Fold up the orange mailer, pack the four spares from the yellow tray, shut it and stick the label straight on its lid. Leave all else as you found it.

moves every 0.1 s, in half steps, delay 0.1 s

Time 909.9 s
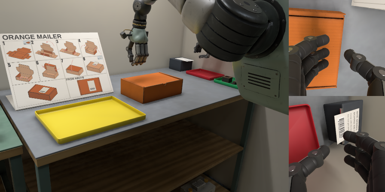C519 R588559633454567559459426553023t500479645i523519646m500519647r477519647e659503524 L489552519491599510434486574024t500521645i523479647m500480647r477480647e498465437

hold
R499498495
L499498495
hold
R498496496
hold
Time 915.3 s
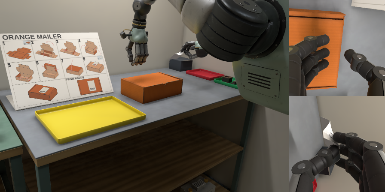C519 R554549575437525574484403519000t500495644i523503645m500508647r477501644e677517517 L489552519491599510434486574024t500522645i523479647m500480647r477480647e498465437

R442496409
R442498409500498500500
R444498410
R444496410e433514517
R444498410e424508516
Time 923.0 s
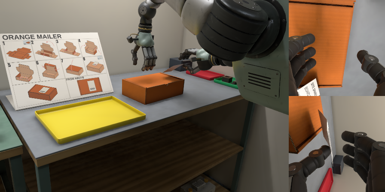C519 R544552518439527575483404521019t500481644i523516646m500517647r477517646e645508525 L494555520495600505433493574074t500546645i523455647m500455647r477454647e502470443

R435496485502506501500e435556497 L456482509498500499500
R436496484502506501500 L484492500
R437496485502508501500
R444498486502508501500t500500501
R454502483
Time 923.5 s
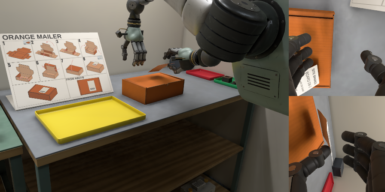C519 R527552514445526580485403521019t500481645i523516646m500517647r477517646e626521522 L486552522496600504433495574079t500549645i523452647m500452647r477452647e505472445

R467504481
R484504488t500501500
R497502494500500500500
hold
hold
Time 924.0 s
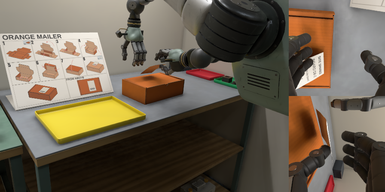C519 R521553511446526580485403521019t500481645i523516646m500517647r477517646e621523521 L486552522496600504433495574079t500549645i523452647m500452647r477452647e505472445

hold
R501498498
hold
R502498501
hold
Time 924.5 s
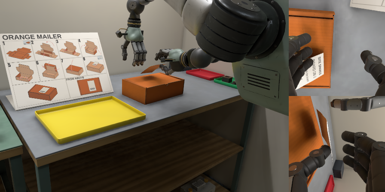C519 R521553511446526580485403521018t500481645i523516646m500517647r477517646e621523521 L486552522496600504433495574079t500549645i523452647m500452647r477452647e505472445

hold
hold
R500506496
R499516495t500501499
R497520494497498498500
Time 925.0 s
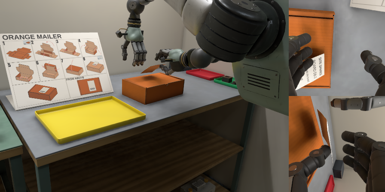C519 R521554511446526580485403521018t500481645i523516646m500517647r477517646e620522521 L486552522496600504433495574079t500549645i523452647m500452647r477452647e505472445

R498522492492498493500 L504502500
R503526490485500487500 L520514518
R505528491477500480500 L534528538
R507530495475500476500 L541534545
R507528500476500477500t500499500 L539536541
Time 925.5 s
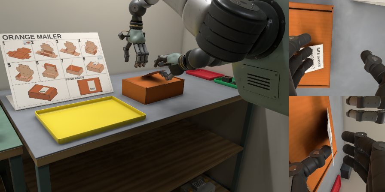C519 R521562510451546574471411537017t500482644i523516646m500517647r477517646e625547513 L491558530496600503432495574079t500549645i523452647m500452647r477452647e513479452

R504516498485500487500 L531538530503500499500
R501504498496500495500 L522538517
L517540510
Rt500499501 L517540507
L511522504
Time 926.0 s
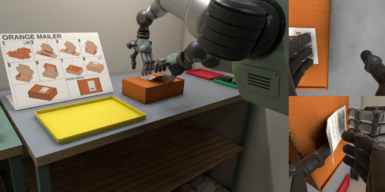C519 R521565510455554571466416542018t500481644i523516646m500517647r477517646e626556508 L497568536497600504432495573079t500549645i523452647m500452647r477452647e521490457

L506510497
L507510488
L513510482
Rt500501500 L517510478499500502500
L519510474r500495500
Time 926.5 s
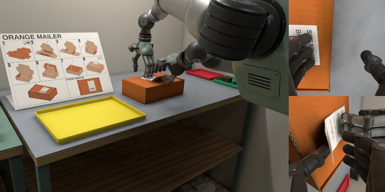C519 R521565510454554571466416542019t500480645i523516646m500517647r477517646e626556508 L499569535497600504432495573078t500549645i523453647m500454647r477456646e518487456

L518510476i500499500r500494500
L517508478m500497500r500492500
L512508484
L506508490i500498500m500496500r500493500
Lm500495500r500493501
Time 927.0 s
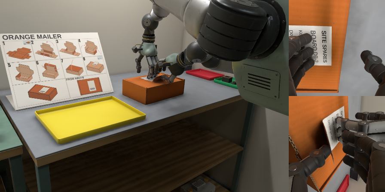C519 R521565510454554571466416542018t500482645i523516646m500517647r477517646e626556508 L503569531497600504432495573077t500549645i523453647m500454646r477455646e513484453

Lr500492501
Li500497500
Lm500495501r500491501
L503512495r500490500
Rt500500499
R500498496498500499500 L503516495i500501500m500497500r500490500
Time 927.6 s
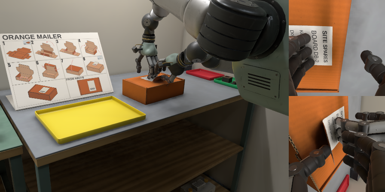C519 R521565510454554571466416542018t500481645i523516646m500517647r477517646e626556508 L503569531498600504432496573080t500549645i523451647m500452647r477454647e513484453

R504498493491500492500 Lr500490500
R506500490483500486500 Lr500491500
R510500487483500486500
R510500487486500488500 Li500501500m500501501
R512498486490500490500 Lm500503501r500497501
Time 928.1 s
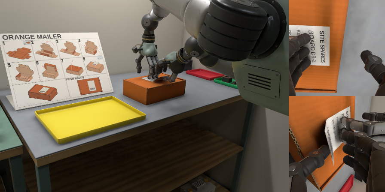C519 R523565508460565564458425551020t500480645i523516646m500517647r477517646e622567498 L503569530499600503432497573085t500549645i523451646m500447646r477447646e513484454

R513498485492500493500t500503499 Lm500505501r500499501
Li500503500m500507501r500502501
R504496493498500499500 Lm500508501r500506502
Rt500503499 L498512499i500504501m500509501r500507502
Lm500510501r500509502
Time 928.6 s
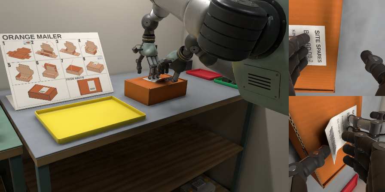C519 R525566506463570561455429554019t500481645i523516646m500517647r477517646e621569495 L503569530499600502432498573085t500549645i523451646m500446646r477443646e513484454

Rt500501500 Li500503501m500510501r500511501
Rt500499500 Lm500509501r500512501
Lm500508500r500512500
Li500501500m500508500r500511500
L495514501i500502500m500504500r500502500
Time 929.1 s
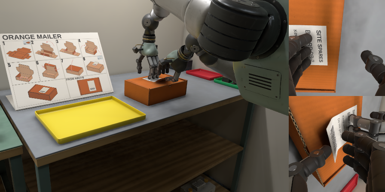C519 R525565506463570561455429554018t500482644i523516646m500517647r477517646e621569495 L504569530499600502432497574080t500549645i523454647m500452647r477451646e514484454

L494516503t500501500i500501500m500501500r500501500
L492516507t500494500i500504500m500504500r500504500
L492518507t500484499i500510500m500510500r500511500
R501500498 L492518507t500473496i500517499m500517500r500517500
R507500492498500496500 Lt500473495i500519499m500519500r500519500
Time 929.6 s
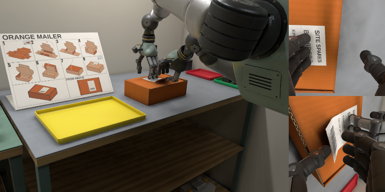C519 R525565505463570561455429554018t500481645i523516646m500517647r477517646e621569495 L503569530499600502432498574068t500538645i523455646m500453646r477453646e515486455

R509502489496500495500 Lt500506500i500503501m500506501r500506501
R508502486494500494500 Lr500504501
R509500489 Lm500504501
Li500492501r500505501
Li500491501m500507501r500507501
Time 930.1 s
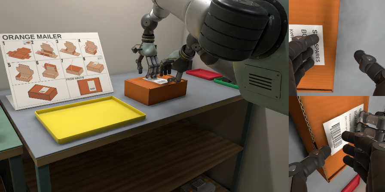C519 R528565503465573559452432556018t500481645i523516646m500517647r477517646e620570493 L503569531499600502432498574070t500541645i523464646m500454646r477454646e515486455

Li500490501m500508501
L496520500i500490501m500509501r500508501
Li500491501m500510501r500509501
Li500491501m500510501r500510501
R497502501 Lm500511500r500510501
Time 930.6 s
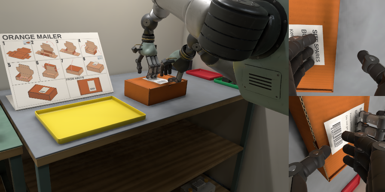C519 R528565503466573559452432556018t500481645i523516646m500517647r477517646e620570493 L503569531499600502432498574071t500543645i523459646m500454646r477455646e515486455

Lr500510501
R497500501 Lm500511500r500511501
R497500501
Lr500512500
R501498498 Lr500513500
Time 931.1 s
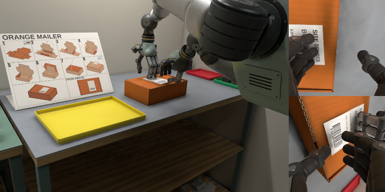C519 R527566503466573559452433556018t500481645i523516646m500517647r477517646e620570493 L503569531499600502432498574064t500543645i523457647m500462646r477455647e515486455

R514486492 L497518498505500507500m500503500r500514500
R529470489e506504494 L500514496i500495500m500502500
R541466496502500501500e520504498 L505510491505498507500m500500501
R551472508504500505500 L510508487507498508500
R559478525508500507500 L516508479508500509500i500497500m500496501r500509501
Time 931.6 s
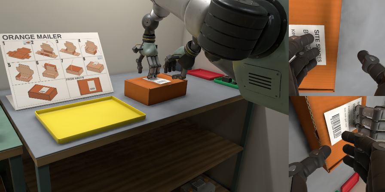C519 R534560502465572559453432556018t500481645i523516646m500517647r477517646e625571493 L504569530497600504432495573061t500543645i523455647m500465646r477461646e511482452

R566480538511500509500 L524508470508500509500i500498500m500494501r500506501
R567482543513500510500 L527508465i500498501m500492501r500501501e458492476
R569482544513500510500 L531508462504500505500i500497501m500490501r500494501
R569482544513502510500 L531510462m500490501r500492501
R565484540511502509500 L531512462m500488500r500490500
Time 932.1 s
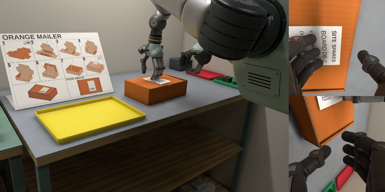C519 R554554515458562567460421548018t500481645i523516646m500517647r477517646e648571496 L511568523492599509432488573061t500543645i523461646m500465646r477469647e502478446

R541488526508500507500 L528514463i500492501m500487500r500488500
R514496508 L525512464i500493501m500488500r500488500
L523512465m500490500r500489500
L522512466r500490500
L516512477r500491501
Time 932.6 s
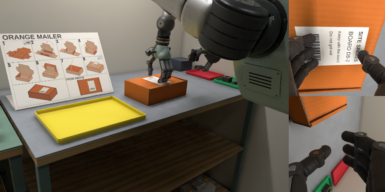C519 R559553519456558569463419545018t500481645i523516646m500517647r477517646e656571495 L517568516492599509432488573070t500544645i523459647m500456646r477460646e498476443

R501498498 Lm500495501
Li500493500m500496501
Li500493500m500498501
hold
Lm500499501r500493500
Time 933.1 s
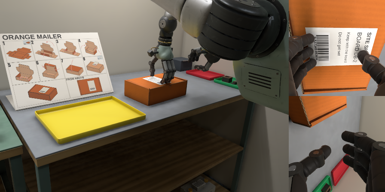C519 R559553519456558569463419545018t500481645i523516646m500517647r477517646e656571495 L518568514493599509432489573072t500543645i523455647m500454646r477458646e497476443

Li500497500m500500501
Li500498500m500500501
L500506496m500500501
L498498499500500500500i500499500m500500501r500496501
L494490503497500498500i500501500m500500501r500502500
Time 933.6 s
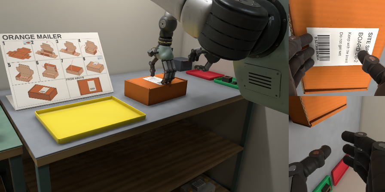C519 R559553519456558569463419545018t500481645i523516646m500517647r477517646e656571495 L519568514494600508432490573070t500543645i523454647m500455647r477452647e498476443

L492486507493500496500i500504500m500501500r500505500e518494508
L491488508491500492500m500502499r500506500e528490512
L488494509488500489500m500502499e533498519
L488498509488500489500i500502500
L492506507491500492500m500501500
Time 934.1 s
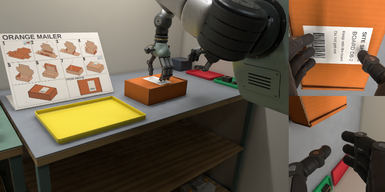C519 R559553519456558569463419545018t500481645i523516646m500517647r477517646e656571495 L516567517501600499432501573068t500543645i523457647m500457647r477457647e504476446

L496512502496500495500
L498514499498500496500
L499512497
hold
hold
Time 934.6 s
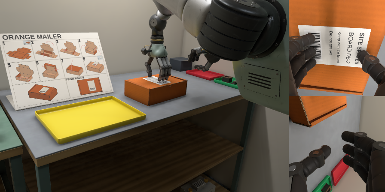C519 R559553518456558569463419545018t500481645i523516646m500517647r477517646e656571495 L515569518505600496432506573068t500543644i523458647m500458647r477458647e505478448

Lt500501501
hold
hold
L500478493t500502501
L497448489
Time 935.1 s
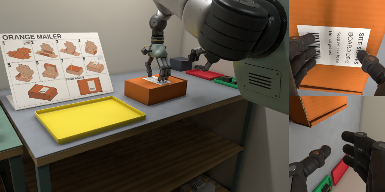C519 R559553519456558569463419545018t500481645i523516646m500517647r477517646e656571495 L515565518505600495432506573068t500544645i523458647m500458647r477458647e505477448

L486432476502500501500
L478438455506500506500e469442454
L465448436509500508500t500499500e450438434
L456456424508500509500
L453458422509500508500
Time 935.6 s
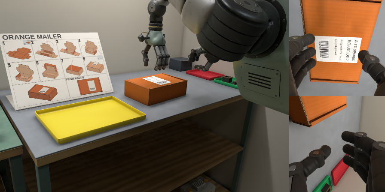C519 R559553519456558569463419545018t500481645i523516646m500517647r477517646e656571495 L508552505499600501432498574069t500544645i523458647m500458647r477458647e495462433

L453458422511500509500
L454458420510500510500
L460462426508500509500
L478476455506500506500
L493492484
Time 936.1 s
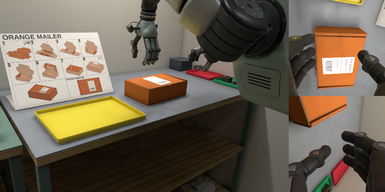C519 R559553518456558569463419545018t500481645i523516646m500517647r477517646e656571495 L497542487491599511433486573068t500544645i523458647m500458647r477458647e482456411

hold
hold
hold
hold
hold
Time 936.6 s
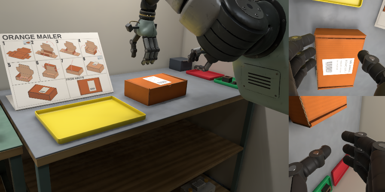C519 R559553519456558569463419545018t500481645i523516646m500517647r477517646e656571495 L497542487491599510433486573068t500544645i523458647m500458647r477458647e482456411

L501498498
hold
hold
hold
hold
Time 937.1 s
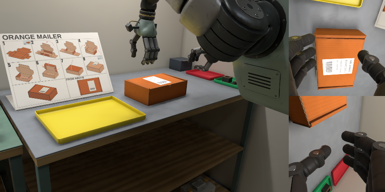C519 R559553519456558569463419545018t500481645i523516646m500517647r477517646e656571495 L497542487491599510433486573068t500544645i523458647m500458647r477458647e482456411

hold
hold
hold
hold
hold
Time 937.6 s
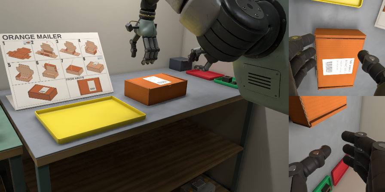C519 R559553519456558569463419545018t500481645i523516646m500517647r477517646e656571495 L497542487491599510433486573068t500544645i523458647m500458647r477458647e482456411

done
